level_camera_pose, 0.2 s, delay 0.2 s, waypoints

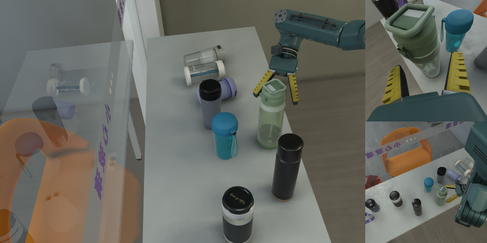R 208 799 857, -33 58 -75, -92 0 40, 92. Camera 1705, -7 71 70, 100 9 0
R552700464467558425408500540092

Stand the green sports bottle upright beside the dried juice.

R557691476468557425408500539091
